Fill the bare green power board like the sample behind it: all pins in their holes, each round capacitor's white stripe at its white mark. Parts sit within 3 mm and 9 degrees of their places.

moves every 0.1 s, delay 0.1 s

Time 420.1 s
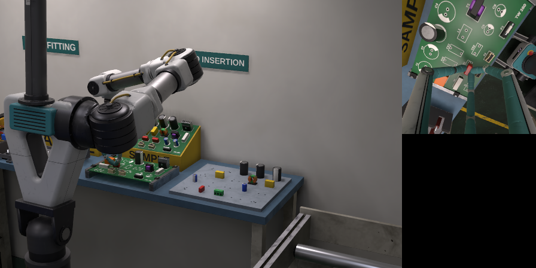C518 R424689757501600500453500412006t500488698i505507696m498507696e485591694

R499503500500501499500
R499503499
R499504499
R499505500
R499505500
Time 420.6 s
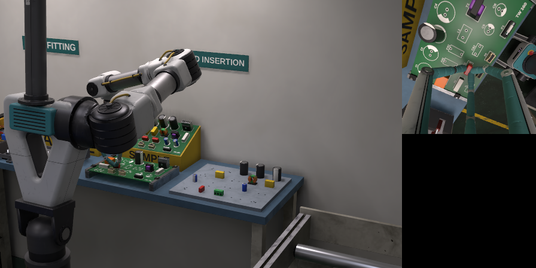C518 R424690758502600499452500412006t500488698i505507696m498507696e484591694

R499506499
R499506499
R499507499
hold
R499506499
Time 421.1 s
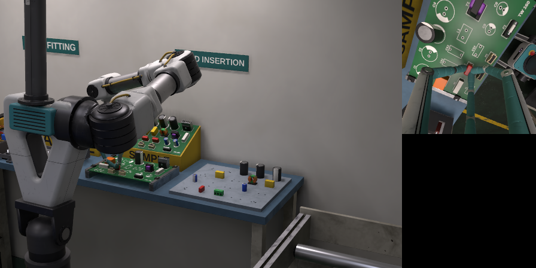C518 R424692758502600500452501412006t500488698i505507696m498507696e484593695

hold
hold
R499503499
R499500499t500519493i481486491m518485490
R499499499t500507498i493495497m506495497
Rt500499500i501500500m499500500
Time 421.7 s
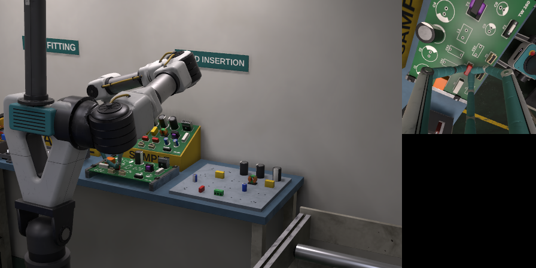C518 R424692758502600500452501412006t500488698i505507696m497507696e484593695

Rt500499500i501501500m499501500
Rt500499500i501501500m499500500
Rt500498500i501501500m499500500
Rt500496500i504501500m494502500
Rt500494500i507501501m490502501
Rt500496501i508501502m490501502
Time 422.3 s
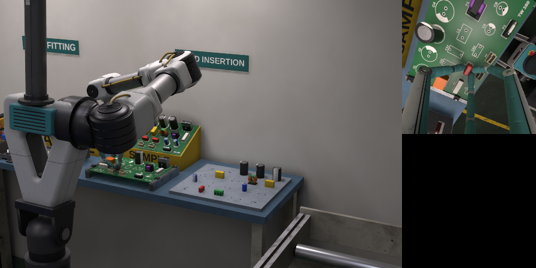C518 R424692758502600499452500412016t500483699i509509697m492510697e484593694

Ri506501502m493500502
hold
Ri502500501
R499497499
R500489499
R503480499t500498500i503501500m497501500e502490497
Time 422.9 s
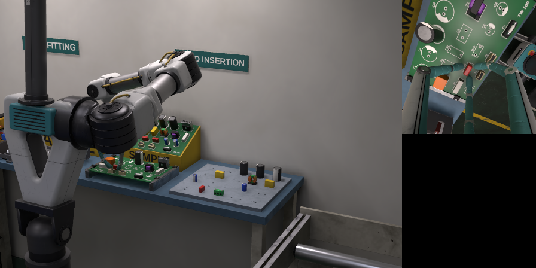C518 R424692757502600499452500412027t500480700i517510699m484510699e484593694

R519473497e514484489
R540472496t500498500e528484481
R562479494500499500500e542489473
R577488492e550495467
R585495491e552501464
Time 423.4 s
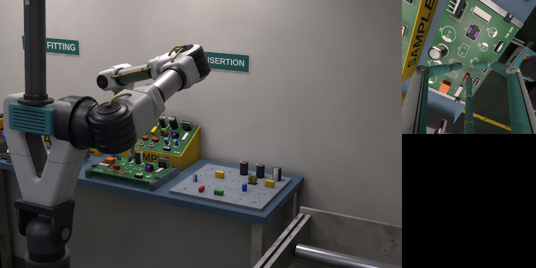C518 R437683756502600500453501412032t500477700i520511699m481511699e491588690

R588497491500499500500e550505463
R589499490e547507462
R589499491500499500500e542505462
R589499490e538507463
R588498491e534507464
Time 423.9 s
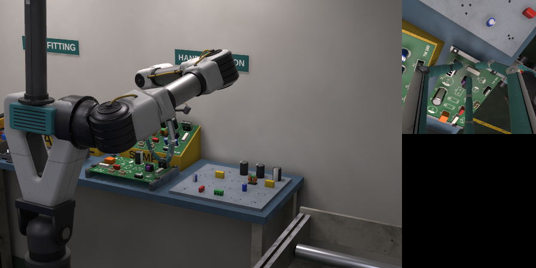C518 R471683753501600500454500411032t500477700i520511699m481511699e510588675

R588499491500499500500e530508466
R587500491e526511470
R583505492e522514474
R573512492501500500500e518517480
R551519494e512516487
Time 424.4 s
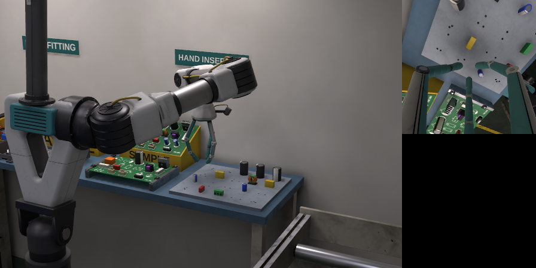C518 R505683750500600500455500411032t500477700i520511699m481511699e522591662

R529521496e506515497
R511516498e502511501
Re500505502
hold
hold
